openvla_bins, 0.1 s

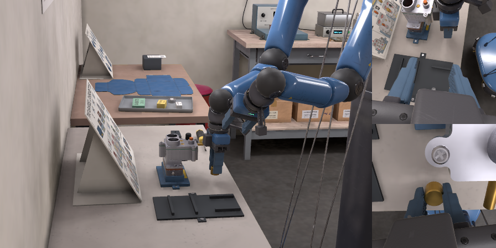R 96 142 1893, -6 96 26, -28 -27 92, 27. L 139 4 1655, -33 48 81, 94 21 26, 50. Base. Camera 746, 2 -95 -30

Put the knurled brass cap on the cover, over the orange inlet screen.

126 112 123 126 92 125 1 128 128 128 128 128 128 136 128 128 128
